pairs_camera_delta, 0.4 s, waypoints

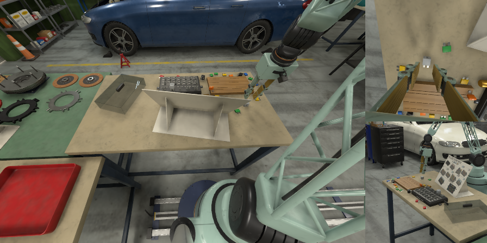R 405 -156 716, 0 42 91, -100 0 1, 41. Camera 583, 0 -58 -82

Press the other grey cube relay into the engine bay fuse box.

position x=+0 y=+24 z=+34 rotation rx=+0.0 ry=-0.3 rz=-0.4
